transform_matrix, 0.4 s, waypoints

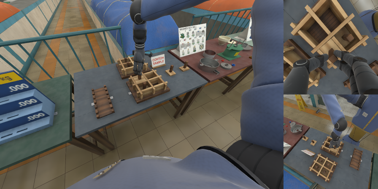R 727 -80 152, -2 2 -100, -89 46 3, 13, tips 0 -18 175, 15 18 178, -15 17 177. Base. Camera 133 -14 597, 63 -9 -77, -14 -99 0
matrix: -0.463 -0.886 -0.019 0.727 -0.886 0.463 0.022 -0.080 -0.011 0.027 -1.000 0.152; gripper: 0.013; thumb: 0.000 -0.018 0.175; index: 0.015 0.018 0.178; middle: -0.015 0.017 0.177
base: 0.000 0.000 0.000

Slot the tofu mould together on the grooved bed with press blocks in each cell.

matrix: -0.463 -0.886 -0.018 0.726 -0.886 0.463 0.024 -0.080 -0.013 0.027 -1.000 0.121; gripper: 0.000; thumb: 0.000 0.008 0.162; index: 0.015 -0.005 0.168; middle: -0.015 -0.004 0.168
